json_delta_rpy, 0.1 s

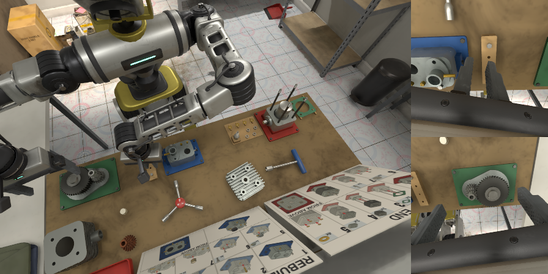R 283 -349 225, 0 0 -100, 0 -100 0, 110. L 311 -114 106, 0 1 -100, -39 -92 -1, 20. Base. Camera 590 -49 736, -40 21 -89, 47 88 -1

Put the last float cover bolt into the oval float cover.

{"left": {"position": {"x": 1.5, "y": -3.1, "z": -13.6}, "rotation": {"roll": 0.2, "pitch": -0.1, "yaw": 4.2}}}
